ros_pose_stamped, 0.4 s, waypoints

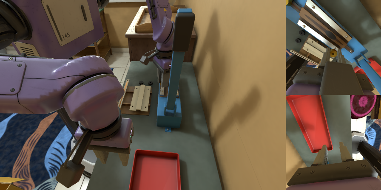R 487 -337 185, 0 0 -100, -96 -28 0, 40. L 483 43 133, 1 -1 -100, 71 -71 1, 24. Base. Camera 624 -451 524, -32 67 -67, 92 40 -4
right_pose: {position: {x: 0.4869, y: -0.3373, z: 0.1851}, orientation: {x: 0.799, y: -0.601, z: -0.002, w: 0.001}}
right_gripper: {position: 0.0399}
left_pose: {position: {x: 0.4827, y: 0.0432, z: 0.1329}, orientation: {x: 0.923, y: 0.384, z: 0.002, w: 0.005}}
left_gripper: {position: 0.0236}
base: {forward: 0.0000, left: 0.0000, turn_left: 0.000}

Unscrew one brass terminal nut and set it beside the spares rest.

right_pose: {position: {x: 0.4867, y: -0.3377, z: 0.1851}, orientation: {x: 0.799, y: -0.601, z: -0.002, w: 0.001}}
left_pose: {position: {x: 0.4410, y: -0.0025, z: 0.1136}, orientation: {x: 0.998, y: -0.059, z: 0.000, w: 0.000}}
left_gripper: {position: 0.0187}
